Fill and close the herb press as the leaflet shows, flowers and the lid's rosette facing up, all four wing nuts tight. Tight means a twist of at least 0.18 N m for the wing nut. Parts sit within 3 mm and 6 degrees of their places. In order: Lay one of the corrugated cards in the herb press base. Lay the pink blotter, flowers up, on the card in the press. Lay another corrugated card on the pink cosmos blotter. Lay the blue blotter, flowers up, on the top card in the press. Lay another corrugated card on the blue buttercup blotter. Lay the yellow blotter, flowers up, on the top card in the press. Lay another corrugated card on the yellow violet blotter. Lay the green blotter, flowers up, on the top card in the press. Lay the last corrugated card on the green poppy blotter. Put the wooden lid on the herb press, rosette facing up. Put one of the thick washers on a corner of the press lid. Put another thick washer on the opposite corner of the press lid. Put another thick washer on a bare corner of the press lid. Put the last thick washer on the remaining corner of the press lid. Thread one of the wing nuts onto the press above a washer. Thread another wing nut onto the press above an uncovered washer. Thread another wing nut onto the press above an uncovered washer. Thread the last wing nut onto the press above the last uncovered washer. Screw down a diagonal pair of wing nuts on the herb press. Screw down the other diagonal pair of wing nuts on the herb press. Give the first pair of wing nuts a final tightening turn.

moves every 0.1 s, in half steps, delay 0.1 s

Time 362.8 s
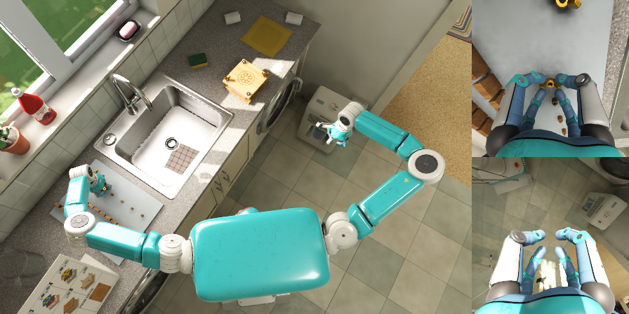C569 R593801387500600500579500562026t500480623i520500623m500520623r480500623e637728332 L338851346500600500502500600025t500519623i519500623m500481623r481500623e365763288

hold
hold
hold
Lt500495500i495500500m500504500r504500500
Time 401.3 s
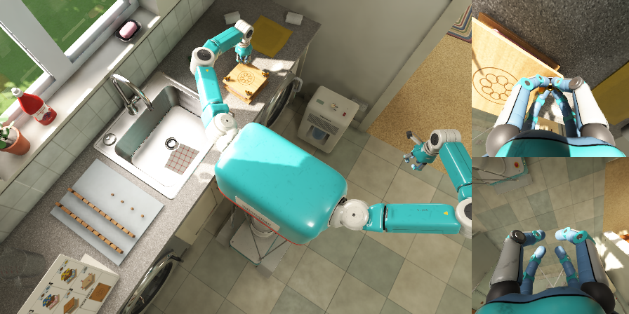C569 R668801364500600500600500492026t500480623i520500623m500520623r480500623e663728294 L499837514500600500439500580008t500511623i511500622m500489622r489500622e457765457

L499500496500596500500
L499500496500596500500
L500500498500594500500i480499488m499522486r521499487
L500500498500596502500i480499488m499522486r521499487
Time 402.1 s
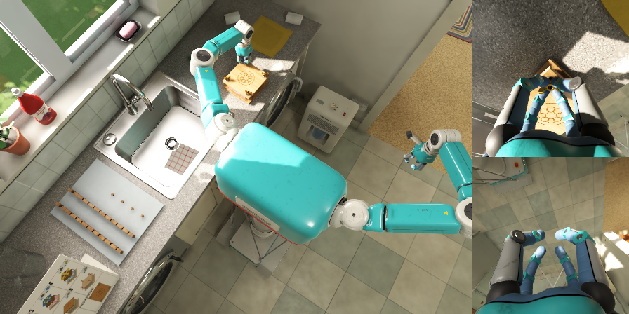C569 R668801364500600500600500492026t500480623i520500623m500520623r480500623e663728294 L499837514500600500570500571008t500511623i511500623m500489622r489500623e456766457

L499500496500594500500i480499487m499522486r521499487
L498498498500596500500i480499487m499522486r521499487
L498500498500596500500i480499487m499522486r521499487
L500500498500596502500i480499488m499522486r521499487
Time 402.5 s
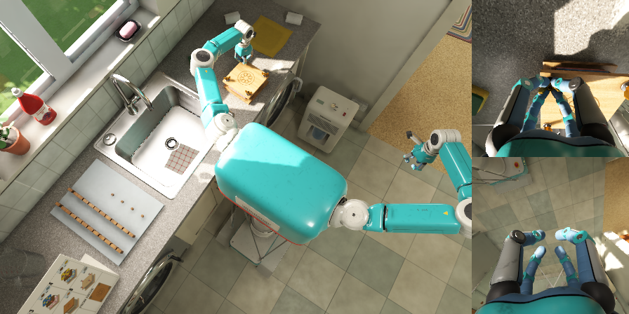C569 R668801364500600500600500492026t500480623i520500623m500520623r480500623e663728294 L499837514500600500600500509008t500511623i511500622m500489622r489500623e456767457

L500500498500596502500i480499488m499522486r521499487
L498498498500594500500i480499488m499522486r521499487
L498498498500596500500i480499488m499522486r521499487
L500498498500594500500i480499487m499522486r521499487
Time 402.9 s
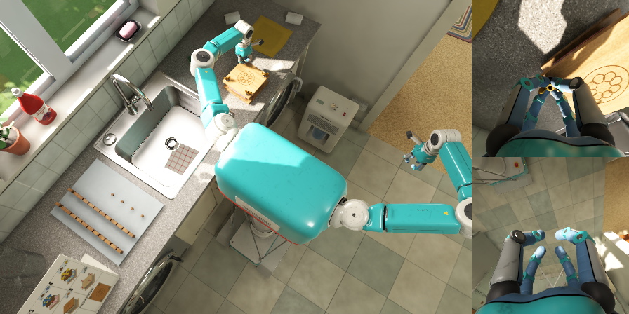C569 R668801364500600500600500492026t500480623i520500623m500520623r480500623e663728294 L499837514500600500581500441008t500511622i511500623m500489622r489500623e456768457

L500500498500596500500i480499487m499522486r521499487
L500500498500596500500i480499487m499522485r521499487
L500500498500594500500i480499488m499522486r521499487
L500498498500594500500i480499488m499522486r521499487
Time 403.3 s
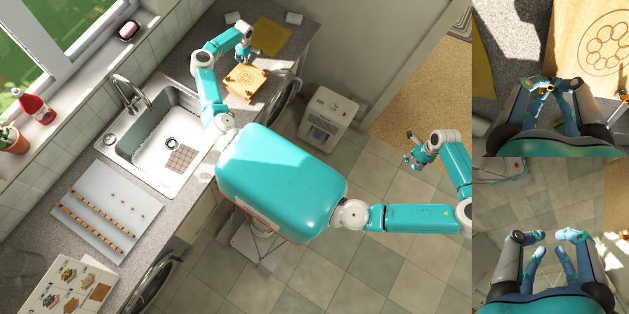C569 R668801364500600500600500492026t500480623i520500623m500520623r480500623e663728294 L499837514500600500523500403008t500511622i511500622m500489622r489500623e456768457

L500498498502596502500i480499488m499522486r521499487
L500500498502588502500i480499488m499522486r521499487
L500500498500552500500i480499488m499522486r521499487
Li480499488m499522486r521499487
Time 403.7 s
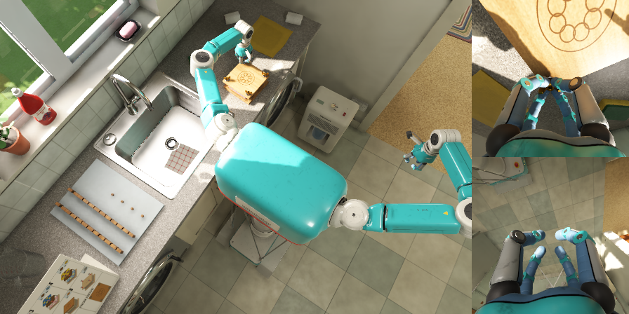C569 R668801364500600500600500492026t500480623i520500623m500520623r480500623e663728294 L499837514500600500457500410008t500511622i511500622m500489622r489500623e456768457

L500500498500502500500i480499488m499522486r521499487
Li480499488m499522486r521499487
L500498498t500490494i486499492m499516491r515499492
Lt500497499i496500498m500505498r505500498
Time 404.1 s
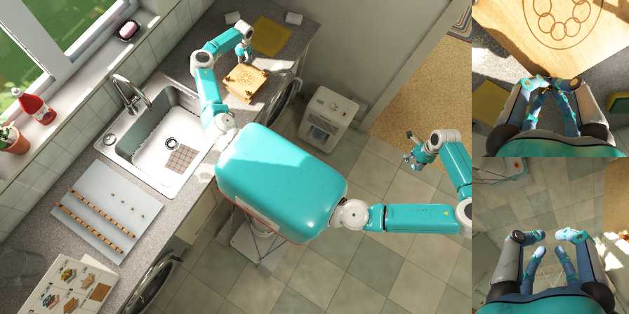C569 R668801364500600500600500492026t500480623i520500623m500520623r480500623e663728294 L499837514500600500449500414008t500511622i511500622m500489622r489500623e456768456

L500492498t500501500i501500500m500499500r499500500
L500474498t500502500i502500500m500498500r498500500
L501450496500496500500t500503499i503500499m500497499r497500499
L509416491500486500500t500504499i504500499m500497499r496500499
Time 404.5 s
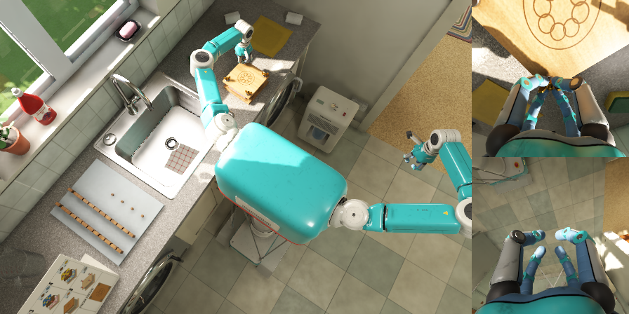C569 R668801364500600500600500492026t500480623i520500623m500520623r480500623e663728294 L499835514500600500450500414013t500513623i513500623m500486623r487500623e456768456

L522406482500470500500t500506500i506500500m500495500r494500500
L542436469500438498500i506500501
L562476456500410498500i504500501r496500501
L573496450500396500500
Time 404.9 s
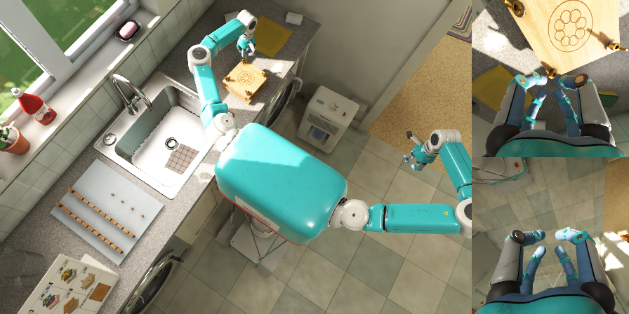C569 R668801364500600500600500492026t500480623i520500623m500520623r480500623e663728294 L504819510500600500473500404022t500518623i517500622m500482623r482500623e455761456

L575500448500392500500m500499500
L573502448500394498500
L571504448500394498500
L571504448500392498500
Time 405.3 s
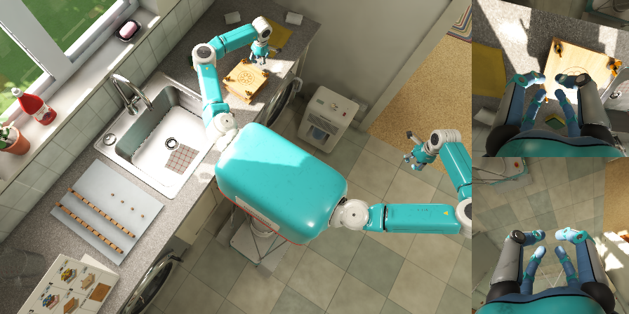C569 R669801364500600500600500492026t500480623i520500623m500520623r480500623e663728294 L520820499500600500548500412025t500519623i519500623m500481623r481500623e460761458

L573502450500394498500
L573502450498394498500e548502509
L571502448498394498500e550500506
L571502448500396500500
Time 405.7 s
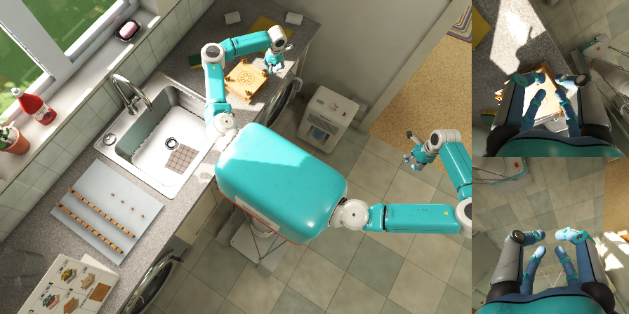C569 R668801364500600500600500492026t500480623i520500623m500520623r480500623e663728294 L536821488500600500596500473025t500519623i519500623m500481623r481500623e469762459

L571504448500394500500
L571502450500394498500
L571502450500394498500
L573502448500394500500
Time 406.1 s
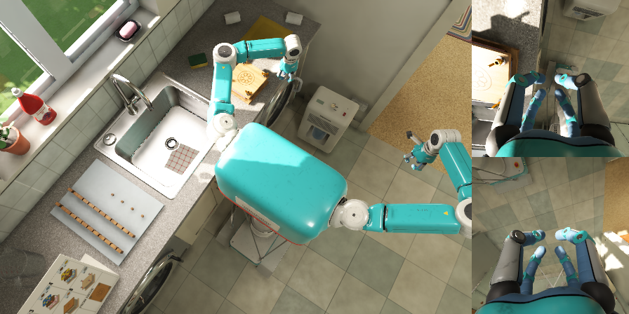C569 R669801364500600500600500492026t500480623i520500623m500520623r480500623e663728294 L552822477500600500587500549025t500519623i519500623m500481623r481500623e481763460

L573502448500394500500
L571502450500394498500
L571502450500394498500
L571504448500396500500
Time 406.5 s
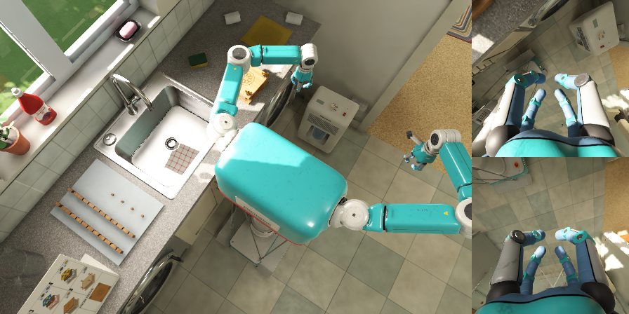C569 R669801364500600500600500492026t500480623i520500623m500520623r480500623e663728294 L568823466500600500527500596025t500519623i519500623m500481623r481500623e496765458

L571502448500396500500
L569502451500398498500
L562502456500406498500
L547500464500428500500
